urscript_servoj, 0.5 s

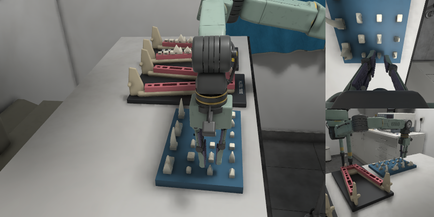R joints -2 105 -93 89 -75 88 3, 605 405 72, 0 -1 -100, -100 4 0, 22. Torso joints 617. Camera 599 960 538, 16 -84 -52, -99 -15 -7
servoj([-0.0346, 1.8324, -1.6289, 1.5533, -1.3035, 1.5277, 0.0460])
rq_move(208)
set_torso([0.617])

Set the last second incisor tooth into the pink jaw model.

servoj([-0.0386, 1.8241, -1.6358, 1.5500, -1.3169, 1.5155, 0.0456])
